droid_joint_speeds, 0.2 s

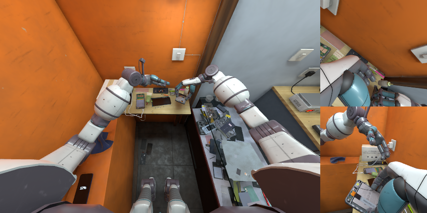R joints 45 37 -37 81 98 -80 -40, 624 -161 898, -40 28 -87, 38 92 12, 52, tips 21 25 153, 30 95 154, 6 98 155. L joints 33 25 -30 108 50 -68 99, 656 -30 1001, -1 -95 -33, -71 -23 67, 66, tips 21 -15 153, 30 -101 155, 6 -101 155. Torso joints 558. Camera 114 1 1525, 55 1 -83, 1 -100 0

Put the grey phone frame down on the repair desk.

[0.02, 0.01, -0.10, 0.16, -0.22, -0.02, -0.47, 0.69, 0.000, 0.000, 0.000, 0.000, 0.000, 0.000, 0.000, 0.000, 0.000, 0.00, 0.00, 0.00, 0.00, 0.00, 0.00, 0.00, 0.44, 0.000, 0.000, 0.000, 0.000, 0.000, 0.000, 0.000, 0.000, 0.000, 0.000]
